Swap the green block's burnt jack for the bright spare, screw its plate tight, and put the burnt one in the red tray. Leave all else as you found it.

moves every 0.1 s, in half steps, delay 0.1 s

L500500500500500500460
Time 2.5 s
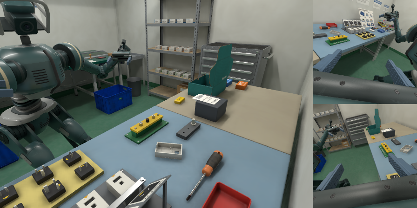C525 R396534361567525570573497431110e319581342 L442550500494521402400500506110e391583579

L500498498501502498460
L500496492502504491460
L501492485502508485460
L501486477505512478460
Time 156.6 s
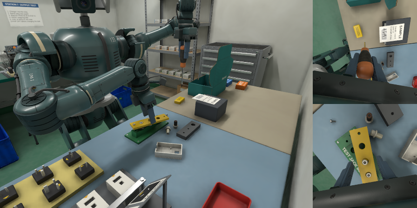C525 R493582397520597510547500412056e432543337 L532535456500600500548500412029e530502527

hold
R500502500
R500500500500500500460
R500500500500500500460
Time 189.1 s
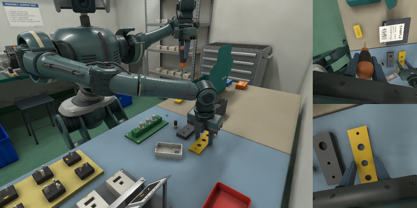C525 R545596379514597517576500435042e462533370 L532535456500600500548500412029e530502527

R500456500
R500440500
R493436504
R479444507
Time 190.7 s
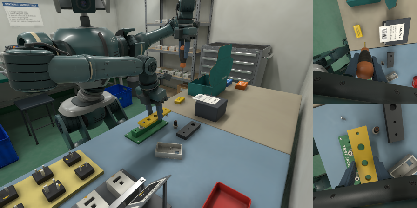C525 R497579397515597517576499435042e436517337 L532535456500600500548500412029e530502527

R466510512
R487510505
hold
R500502500
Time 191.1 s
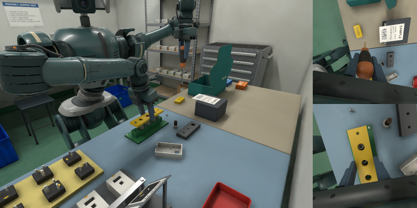C525 R491581399515597517576500435042e433518335 L532535456500600500548500412029e530502527

R500500500
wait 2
R500502500
R499502502500502500500
R499506502
R499510502
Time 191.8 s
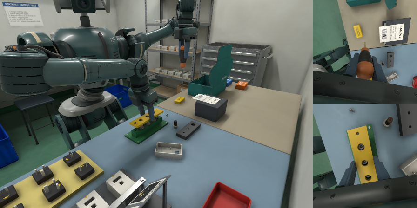C525 R491582400515597517576500434042e433518335 L532535456500600500548500412029e530502527

R498512500
R500512500
R500514500
R500512500
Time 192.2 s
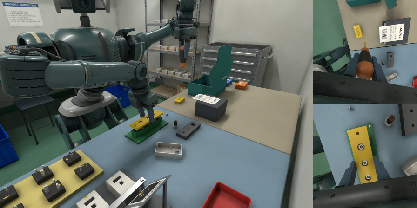C525 R491584400515597517576500435042e433519335 L532535456500600500548500412029e530502527

R500508500
R500506500
hold
hold
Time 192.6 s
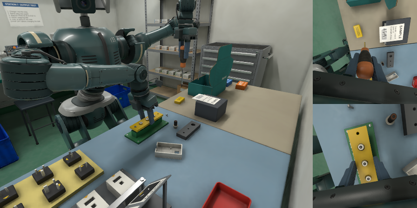C525 R491586400515597517576500435042e433520335 L532535456500600500548500412029e530502527

hold
R500502500
R500504500
R500506500
R500504500
R500504500
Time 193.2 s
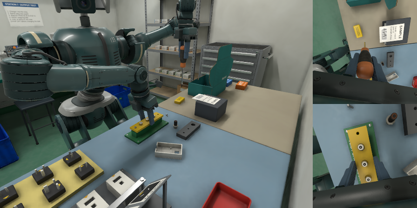C525 R491587400515597517576500435042e433521335 L532535456500600500548500412029e530502527

hold
hold
R500500500
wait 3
R500500500500498500515
hold
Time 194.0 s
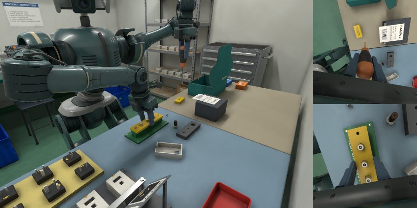C525 R491588400515597517576500435042e433521335 L532535456500600500548500412029e530502527

hold
hold
hold
R500494500
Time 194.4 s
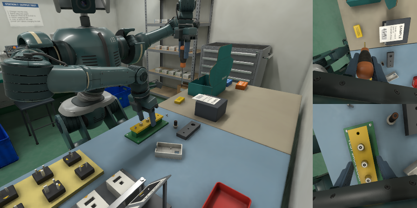C525 R491588400514597517576500435057e433521335 L532535456500600500548500412029e530502527

R500484500500500500461
R498470499498502500500
R497462495499506502500
R491468488497514505500e491470496
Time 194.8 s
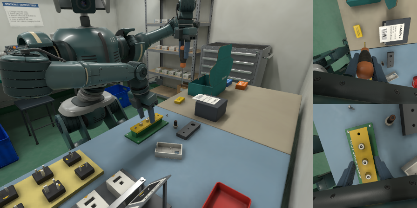C525 R490583400514598516575500434043e433520335 L532535456500600500548500412029e530502527

R485480481494522508500
R478492477492526510500
R474498471493530512500
R474502469493532512500
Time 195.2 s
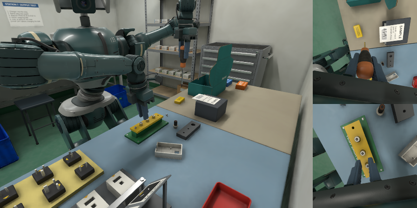C525 R487580395511599510563501423018e431514335 L532535456500600500548500412029e530502527

R474502469491534513500
R472500472491532513500
R475500473490530511500
R481500480494522508500
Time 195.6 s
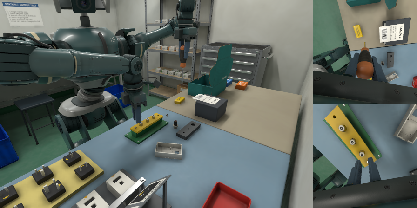C525 R481580389503600503542501409018e429512333 L532535456500600500548500412029e530502527

R488500486497514505500
R494502493499508502500
R498502499499502502500
hold
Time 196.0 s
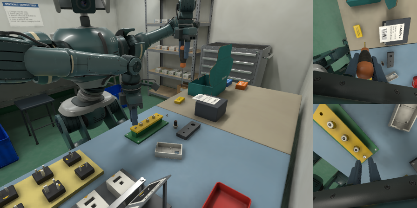C525 R479580386500600500533500406018e427511333 L532535456500600500548500412029e530502527

hold
R502506500
R502512500
R500520500
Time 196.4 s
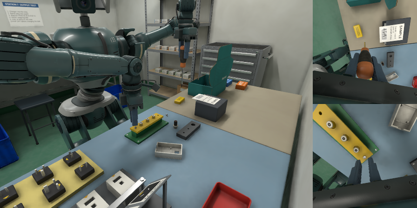C525 R479581386500600500533500406018e428511333 L532535456500600500548500412029e530502527

R500524500
R500520500
R500514500
hold
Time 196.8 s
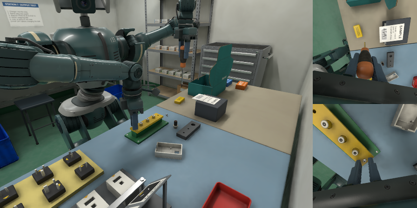C525 R479585386500600500533500406018e429514333 L532535456500600500548500412029e530502527

hold
R500500500500500500483
hold
hold
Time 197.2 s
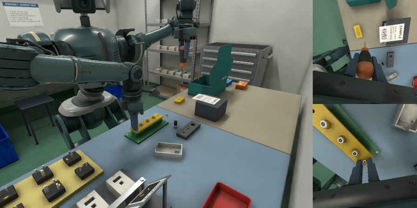C525 R479586386500600500533500406009e429514333 L532535456500600500548500412029e530502527

hold
hold
hold
R500500500500496500500
R500500500500490500500
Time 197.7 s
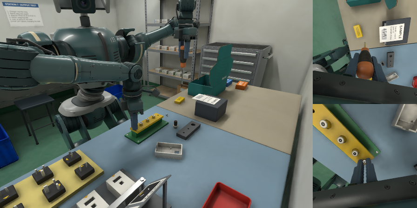C525 R479586386500600500533500406008e429514333 L532535456500600500548500412029e530502527

R502500500500480500500
R502498500500472500500
R502496500502470500500
R502494500502468500500
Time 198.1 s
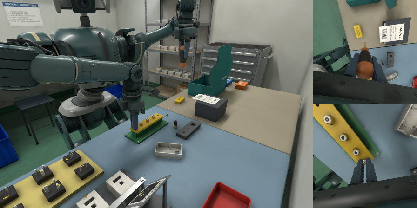C525 R479586386499600499546500411008e429514333 L532535456500600500548500412029e530502527

R502486500500474498500
R502476501500484498500e499480502
R509466510
R517470520500504502500
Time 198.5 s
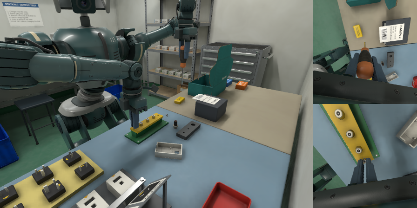C525 R479583386500600500561499421008e429513333 L532535456500600500548500412029e530502527

R534478539500514500500
R547488556500522500500
R558496570500526500500
R564500575500528500500
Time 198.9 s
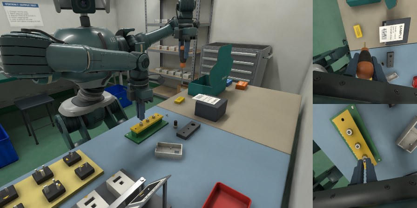C525 R486578394500600500554500416008e437510339 L532535456500600500548500412029e530502527

R559502572500526498500
R550502560500522498500
R535504541500514498500
R520504522502508500500
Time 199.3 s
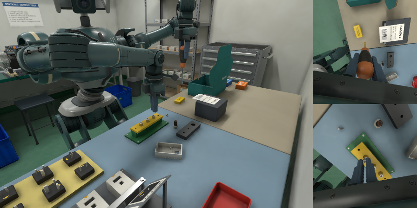C525 R499578409500600499537500407008e451511352 L532535456500600500548500412029e530502527

R508502508502504500500
hold
hold
hold
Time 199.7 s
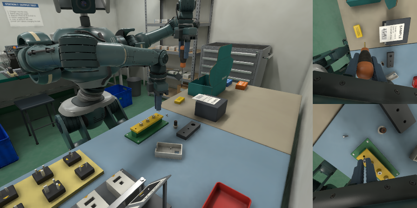C525 R501579412500600500533500406008e454512355 L532535456500600500548500412029e530502527

R496508501
R494516501
R496518501
R498518500
R500518500
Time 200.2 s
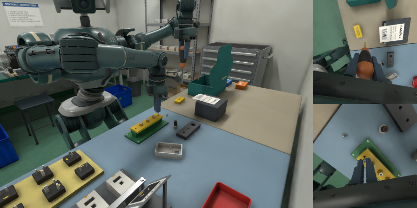C525 R501581413500600500533500406008e454513355 L532535456500600500548500412029e530502527

R500518500
hold
R500504500
hold
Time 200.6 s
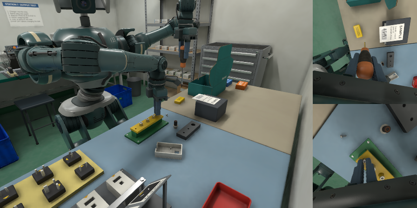C525 R501585413500600500533500406008e454515355 L532535456500600500548500412029e530502527

hold
hold
R500502500500500500510
hold
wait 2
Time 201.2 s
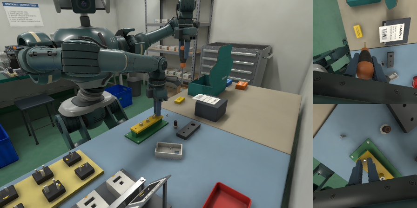C525 R501585413500600500533500406014e454515355 L532535456500600500548500412029e530502527

R498498500
R498490500
R500482500
R502472501498496500500
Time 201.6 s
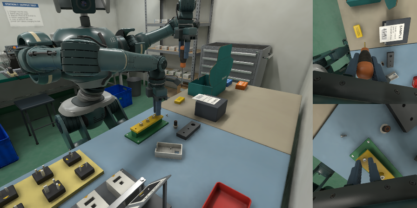C525 R500584413500600500533500406018e454515355 L532535456500600500548500412029e530502527

R503468503498492500500
R506478507498482500500
R507492513499474502500
R508502517499468502500
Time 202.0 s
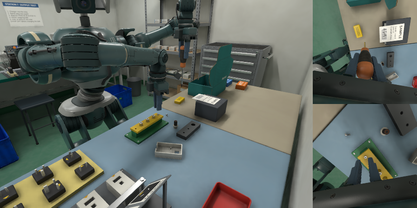C525 R501579414500600499543499409018e454512356 L532535456500600500548500412029e530502527

R508506517497466503500
R510508516497466503500
R511508518496464501500
R511508518496464501500
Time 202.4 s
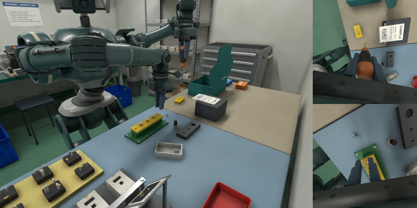C525 R503580417498600497561499421018e458513361 L532535456500600500548500412029e530502527

R510506516497464503500
R510506516497464503500
R511508518498464500500
R511508518498464500500
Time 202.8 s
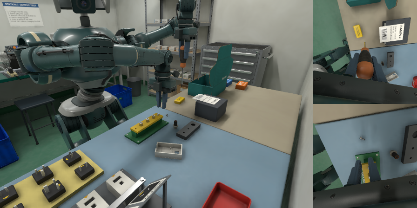C525 R506581421498600493583498444018e461514366 L532535456500600500548500412029e530502527

R511508518497464503500
R511508518497466503500
R511508518497464503500
R510506516496464501500
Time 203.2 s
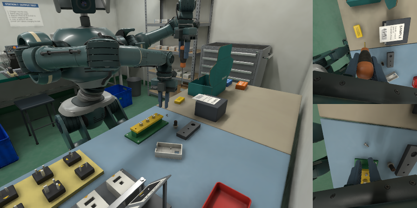C525 R508583425498599490595498468018e463516371 L532535456500600500548500412029e530502527

R510506516496466501500
R510508516499466502500
R510510516499468502500
R509516512498474500500
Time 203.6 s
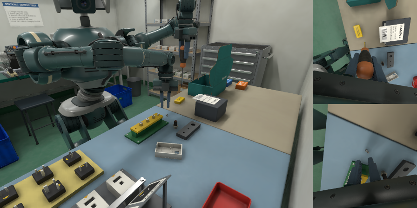C525 R510585429500599487600500494018e465517376 L532535456500600500548500412029e530502527

R506520509498482500500
R501518506
R500514502500498500500
hold
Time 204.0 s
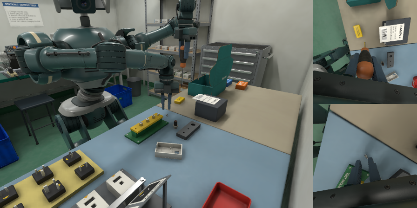C525 R511589430500599486600500505018e466519379 L532535456500600500548500412029e530502527

hold
hold
R500504502500494500500
R500510502500488500500
